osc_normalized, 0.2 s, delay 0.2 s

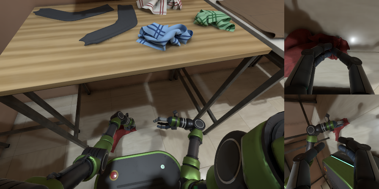R 396 -158 281, 30 76 -57, -21 -53 -82, 34, tips 0 -26 145, 12 25 147, -12 25 147. L 485 35 26, -1 0 -100, -1 -100 0, 0, tips 0 6 144, 12 -7 145, -12 -6 145. Base. Head -9 54. Camera 103 -11 1042, 57 -9 -81, -15 -99 0

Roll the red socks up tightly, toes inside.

[0.000, 0.000, 0.000, 0.000, 0.000, 0.000, 0.46, 0.000, 0.000, 0.000, 0.000, 0.000, 0.000, 0.000, 0.000, 0.000, -0.001, 0.000, -0.006, 0.000, 0.000, 0.000, 0.72, 0.000, 0.026, 0.002, 0.000, -0.019, 0.003, 0.000, -0.022, 0.002, 0.000, 0.000, 0.000, 0.000, 0.000]
